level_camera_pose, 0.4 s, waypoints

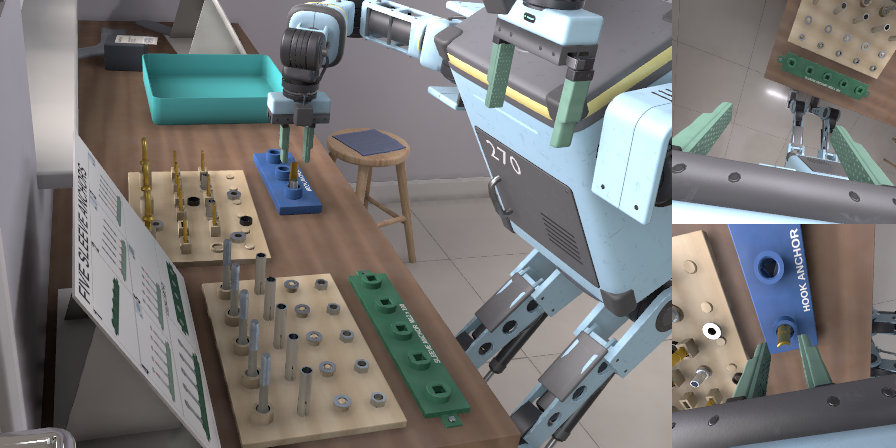R -26 585 1362, 0 100 0, 96 0 28, 32. L 235 270 795, 0 100 0, -41 0 91, 110. Base. Camera 689, 4 47 88, 100 -9 0
R494646591500600500596500528032 L559568449500600500459500591110 B500500500

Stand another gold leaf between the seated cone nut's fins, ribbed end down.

R485642580500600500579500562032
